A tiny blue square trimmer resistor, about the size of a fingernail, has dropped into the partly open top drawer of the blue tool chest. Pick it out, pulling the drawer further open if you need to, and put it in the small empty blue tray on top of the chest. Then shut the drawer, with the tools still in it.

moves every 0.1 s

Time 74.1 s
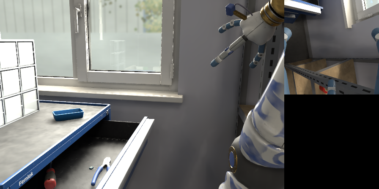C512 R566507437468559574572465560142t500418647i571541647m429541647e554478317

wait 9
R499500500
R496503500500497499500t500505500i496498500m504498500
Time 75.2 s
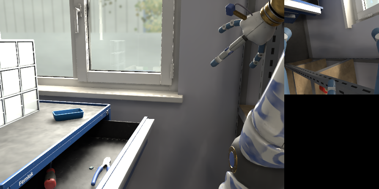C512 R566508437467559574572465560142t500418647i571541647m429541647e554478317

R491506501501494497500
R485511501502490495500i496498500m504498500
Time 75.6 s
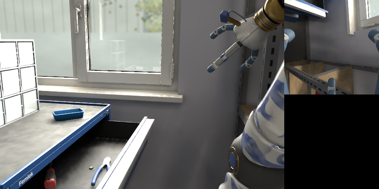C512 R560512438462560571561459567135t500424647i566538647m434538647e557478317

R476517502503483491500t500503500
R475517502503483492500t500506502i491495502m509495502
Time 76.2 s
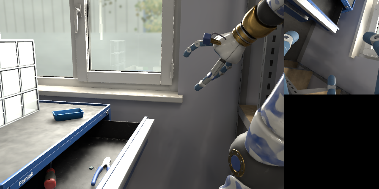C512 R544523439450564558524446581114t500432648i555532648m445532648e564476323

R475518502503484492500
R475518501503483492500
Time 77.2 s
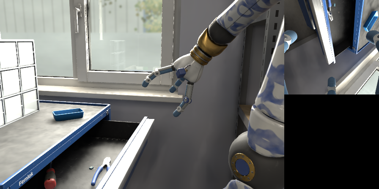C512 R517542441445577531457441569129t500427646i563536647m437537647e563470344

R475517501503484491500
R474517502503484491500
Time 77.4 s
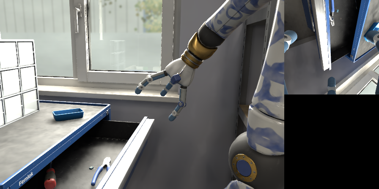C512 R512546441446580526446443562129t500427646i563536647m437537647e561469349

R474517502503483492500
R475517502503483492500
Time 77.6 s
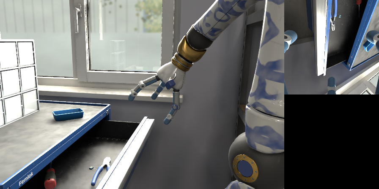C512 R507549442449583522435446554129t500427646i563536647m437537647e557469354

R475518502503484492500
R474519502503484492500
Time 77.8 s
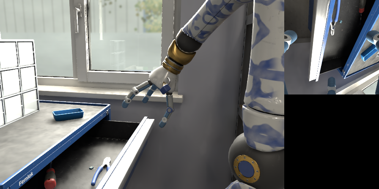C512 R501553442452586517426449544129t500427646i563536647m437537647e553469359

R476521502502484492500
R477527501502485493500
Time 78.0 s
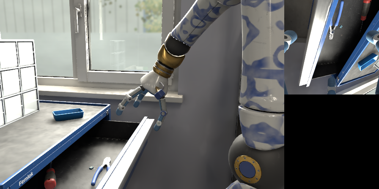C512 R496558442455589513418454534129t500427646i563536647m437537647e549469364

R481532501502488494500
R487535500502491495500
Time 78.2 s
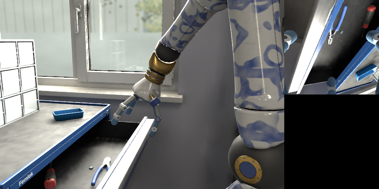C512 R492565443458590510413457525129t500427646i563536647m437537647e544470369

R492536500502495497500
R497534500501498499500
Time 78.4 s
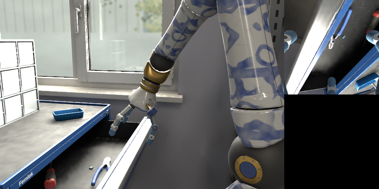C512 R490572443460591509411459521129t500427646i563536647m437537647e540472373

R499533500
R500532500
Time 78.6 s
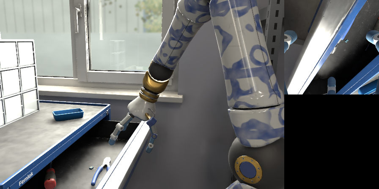C512 R490580443461591509411460520129t500427646i563536647m437537647e537473377

R501530499e494507518
R506525498
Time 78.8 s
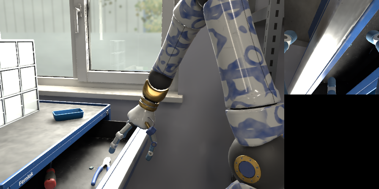C512 R490586443461591509411460520129t500427646i563536647m437537647e536475380

R511518498
R515509497
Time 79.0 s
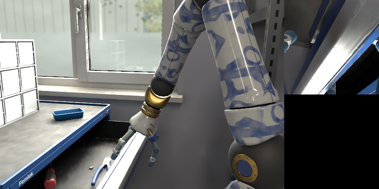C512 R492590442460591509411459520129t500427646i563537646m437537646e536475383

R518503496
R524501494i500496501m500496501
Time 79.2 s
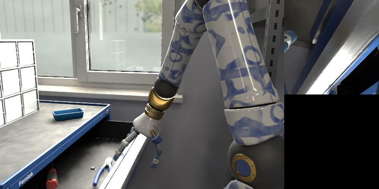C512 R495591442460591509411459520132t500427646i563541646m436541646e537475382

R527501494i500495501m500495501
R525501494i500494501m501494501
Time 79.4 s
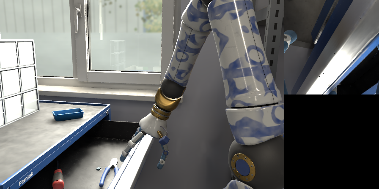C512 R500591440460591510411459520132t500427646i563540646m436540646e539474381

R521500495i500494501m501493501
R513497497i499494501
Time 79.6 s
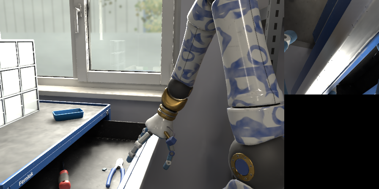C512 R504591439460591510411459520131t500427646i564538646m436538646e541473380

R505491499m501494501
R499480501i500496501m501496501
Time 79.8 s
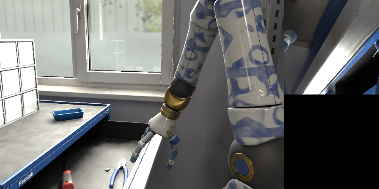C512 R506589439461591509411459520128t500427646i563535647m437534646e542473379

R497469501i500499500m501499501
R498462501i500502500m500503500
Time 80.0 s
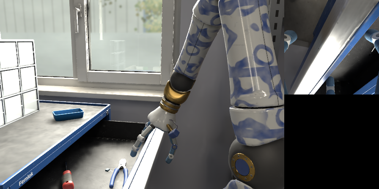C512 R505583439461591509411459520127t500427646i563533647m437533647e544472375

R499459500i500503500
R500467500
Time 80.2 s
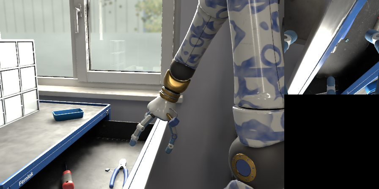C512 R505574439461591510411459521128t500427646i563535647m437535647e547470369

R500477500
R500489501m500501500
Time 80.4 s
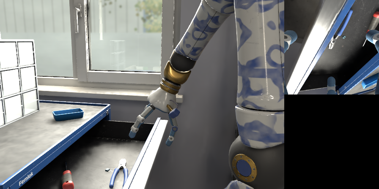C512 R505569439461591510411459521129t500427646i563536647m437536647e548470367

hold
hold
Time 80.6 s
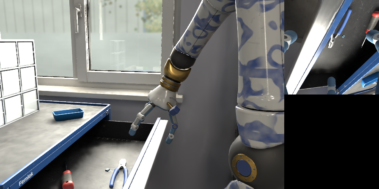C512 R505568439461591509411460521129t500427646i563536647m437536647e548470366

R496500501501497499500t500503500i498500500m502499500
R492500502501494498500t500509500i493497500m507496500
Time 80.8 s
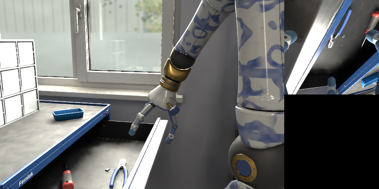C512 R505568439461592509410460519128t500428646i563536647m437536647e548470367

R486500504502491496500t500512500i490495500m510494500
R483501505503488495500i491494500m510494500
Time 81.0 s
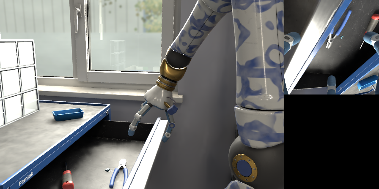C512 R502569440463593508408462513115t500435646i558534647m443533647e547470368

R480501506504486494500t500506500i491494500m510494500
R479501506505484493500t500504500i491494500m510494500
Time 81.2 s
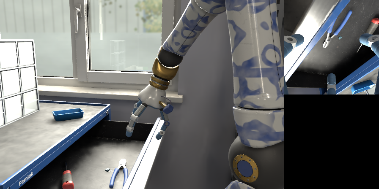C512 R498569441466594507406466503103t500440646i552530647m449529647e544471371

R478501506505484493500t500504500i490495500m510494500
R478501506505484494500t500506500i490495499m510494499
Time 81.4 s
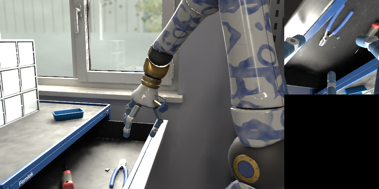C512 R494569443471595506405471490092t500442646i547527647m455526647e541472373

R478501506505484494500t500508500i490495497m510494495
R478501506505484493500t500509500i490494493m510494491
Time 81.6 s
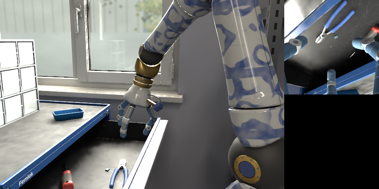C512 R490569444475597506405476478080t500447646i540524646m461522645e538473375

R478500506504484493500t500508500i490494490m511494487
R478501506504484493500t500510496i489493489m511494490
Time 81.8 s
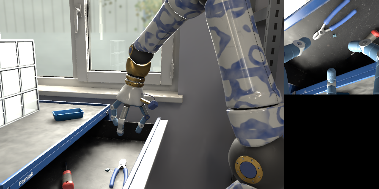C512 R485569446479598506407482467065t500452646i533519640m469518638e534474378

R478502506505484493500t500511491i490494492m510494494
R479504506505484493500t500512489i490494496m509495499
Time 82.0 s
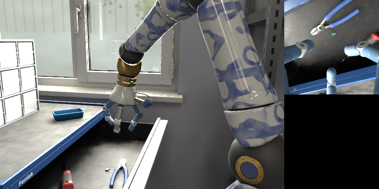C512 R481570447484598507411489455051t500459642i527515634m475515633e531476380

R479509506503484493500t500512490i492496499m505497500
R480517506501485492500t500510494m504498500
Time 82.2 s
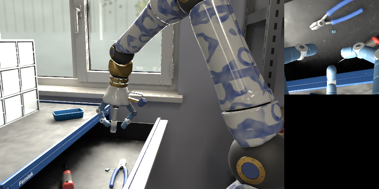C512 R476572448488599508417495445038t500467635i522512633m479512633e526478382

R483529505499486492500t500507498
R486540503496487491500t500505500
